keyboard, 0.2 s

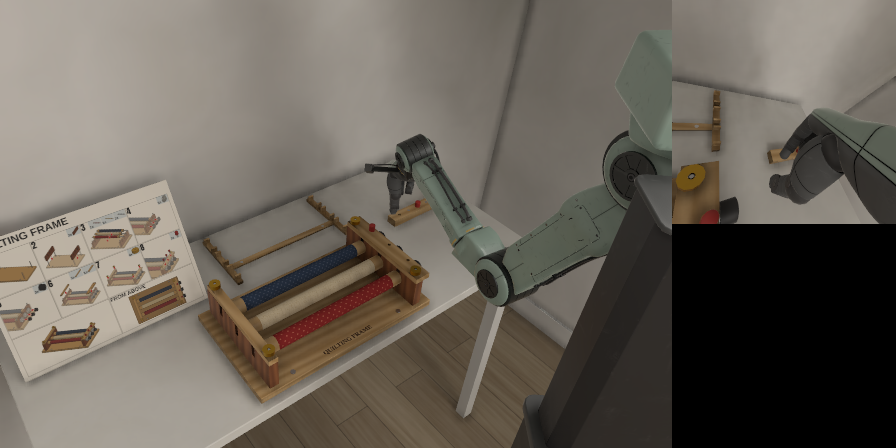R 186 918 1225, -2 100 0, 7 0 100, 16, tips 20 32 148, 20 81 150, 8 52 89, -13 49 80. Base. Camera 1871, 2 63 78, 100 -4 0

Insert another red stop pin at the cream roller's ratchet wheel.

> d26 f15 w36 k1 l1 x1
